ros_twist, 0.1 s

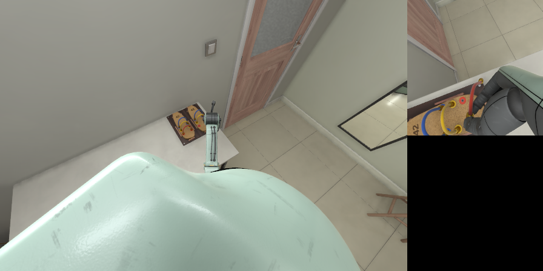R 502 412 953, 6 79 -61, 51 -55 -66, 1, tips 22 41 148, 22 69 150, 8 54 76, -14 51 67. Base. Head 43 60. Camera 79 45 1721, 37 34 -87, 68 -74 0

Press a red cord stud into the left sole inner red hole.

twist: {linear: {x: -0.029, y: 0.133, z: -0.087}, angular: {x: 0.19, y: -0.24, z: -0.33}}
gripper: {position: 0.000}
thumb: {thumb_x: 0.000, thumb_y: 0.000, thumb_z: 0.000}
index: {index_x: 0.000, index_y: 0.000, index_z: 0.000}
middle: {middle_x: 0.000, middle_y: 0.000, middle_z: 0.000}
ring: {ring_x: 0.000, ring_y: 0.000, ring_z: 0.000}
cmd_vel: {linear: {x: 0.000, y: 0.000}, angular: {z: 0.00}}
head: {pan: 0.00, tilt: 0.00}
